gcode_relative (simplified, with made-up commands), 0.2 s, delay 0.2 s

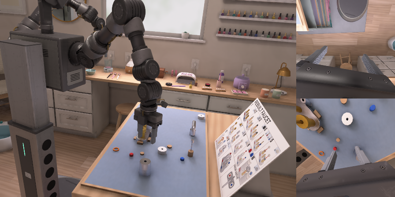R -93 -677 117, 1 0 -100, -20 -98 0, 58. L 456 -21 299, 0 0 -100, 0 100 0, 110. Base. Camera -862 -1024 619, 85 39 -36, 44 -90 6

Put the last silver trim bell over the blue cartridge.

T1 G91 G1 X-24.9 Y-10.9 Z-10.6
